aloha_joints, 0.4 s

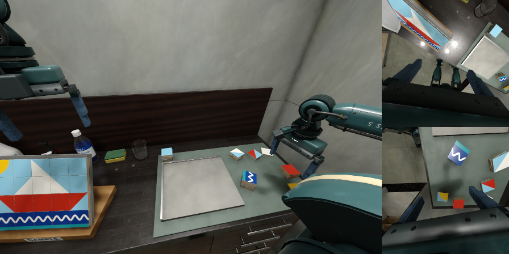R joints 71 116 -69 124 -83 89 -74, 237 -493 180, -1 -4 -100, 99 -11 -1, 110. L joints 122 27 -94 82 -63 105 -122, 462 122 375, 0 0 -100, 1 -100 0, 110. Torso joints 442. Base. Head -27 32. Camera 109 -41 523, 76 -39 -52, -46 -89 0
[2.130, 0.475, -1.633, 1.425, -1.096, 1.835, -2.137, 1.00, 1.231, 2.025, -1.199, 2.170, -1.449, 1.557, -1.292, 1.00, 0.442, 0.000, 0.000, 0.000, -0.473, 0.550]

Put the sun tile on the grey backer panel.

[2.130, 0.474, -1.633, 1.423, -1.097, 1.835, -2.138, 1.00, 1.308, 2.106, -1.336, 2.167, -1.468, 1.501, -1.073, 1.00, 0.442, 0.000, 0.000, 0.000, -0.473, 0.550]
